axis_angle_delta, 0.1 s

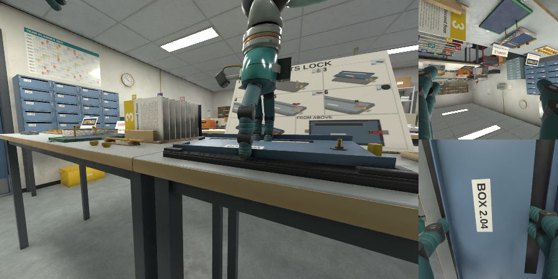R 425 138 30, 1 4 -100, 100 9 1, 99, tips 0 -59 146, 12 57 147, -12 57 147. L 207 578 335, 65 58 -50, -63 78 8, 126, tips 0 75 145, 12 -74 147, -12 -74 147. Base. Camera 166 54 60, 81 58 -9, 58 -81 0

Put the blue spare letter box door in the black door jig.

right position: 0.0 -0.2 0.2; rotation: 0.63 -0.77 0.14 0.2; gripper: 8.4; thumb: 0.0 1.8 0.1; index: 0.0 -1.4 0.1; middle: 0.0 -1.4 0.1
left position: 0.0 0.0 0.0
base: 0.0 0.0 0.0
